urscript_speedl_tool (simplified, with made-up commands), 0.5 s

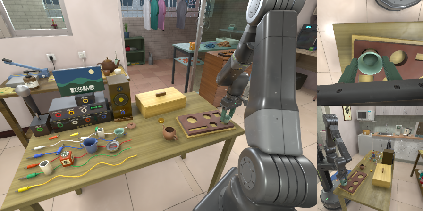R 388 507 680, 0 100 0, -90 0 -43, 50. Base. Camera 574, 1 54 84, 100 -1 0

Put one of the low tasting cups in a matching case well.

speedl(in_tool([-0.002, -0.001, 0.046, 0.01, -0.01, 0.02]), a=5)
rq_move(147)
set_base([0.000, 0.000, 0.000])
